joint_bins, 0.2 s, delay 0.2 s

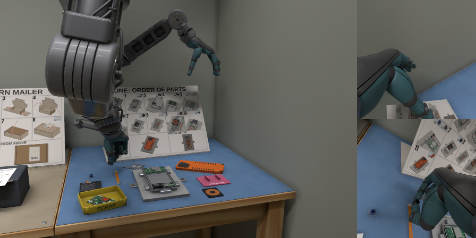R joints -14 20 -78 96 -26 -37 26, 43 102 36, 1 3 -100, 41 91 3, 3, tips 18 33 107, 19 58 108, 7 43 66, -10 41 59. L joints -11 19 -8 139 6 -89 20, 402 220 328, 0 0 -100, -100 0 0, 96, tips 15 12 123, 21 -106 124, 4 -106 125, -13 -107 122. Torso joints 589. Base. Camera -23 -805 368, 30 93 -20, 95 -30 1

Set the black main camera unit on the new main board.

165 137 110 130 175 137 101 0 128 128 128 128 128 128 128 129 127 128 129 127 128 128 128 128 128 128 128 255 128 128 128 128 128 128 128 128 128 128 128 128 128 128 128 128
